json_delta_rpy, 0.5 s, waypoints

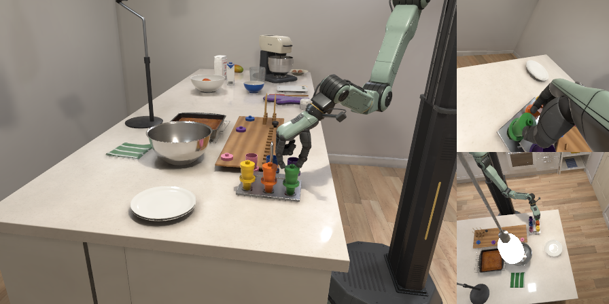R 481 497 123, 0 -1 -100, 96 28 0, 18, tips 19 30 148, 20 83 150, 8 52 89, -13 48 80. Base. Camera 496 1556 588, 16 -91 -38, -98 -17 0

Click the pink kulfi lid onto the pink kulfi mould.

{"arm": {"position": {"x": 16.8, "y": 0.3, "z": 27.3}, "rotation": {"roll": 0.0, "pitch": 0.0, "yaw": -2.4}, "thumb": {"thumb_x": -0.1, "thumb_y": 0.4, "thumb_z": 0.3}, "index": {"index_x": -0.5, "index_y": -0.5, "index_z": 0.0}, "middle": {"middle_x": -0.1, "middle_y": 0.1, "middle_z": 0.3}, "ring": {"ring_x": 0.0, "ring_y": 0.0, "ring_z": 0.1}}}
